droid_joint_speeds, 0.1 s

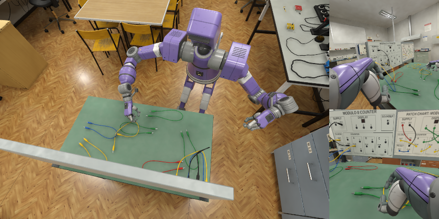R joints 37 70 -21 104 95 -36 10, 505 -276 65, 7 56 -82, 98 10 15, 10, tips 18 29 106, 18 65 108, 7 43 74, -10 40 66. L joints 19 42 53 121 102 -87 1, 369 337 235, 22 -62 -75, -88 20 -42, 10, tips 18 -29 106, 17 -65 108, 6 -43 74, -10 -40 66. Torso joints 434. Base. Camera 844 119 1018, -43 -23 -87, -41 91 -4

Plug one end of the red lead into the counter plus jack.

[0.01, -0.01, -0.01, 0.00, -0.02, -0.01, 0.02, 0.90, 0.000, 0.000, 0.000, 0.000, 0.000, 0.000, 0.000, 0.000, 0.000, 0.000, 0.000, 0.000, 0.01, 0.00, 0.00, -0.01, 0.00, -0.01, -0.01, 0.90, 0.000, 0.000, 0.000, 0.000, 0.000, 0.000, 0.000, 0.000, 0.000, 0.000, 0.000, 0.000, 0.000, -0.001, 0.003, 0.05]
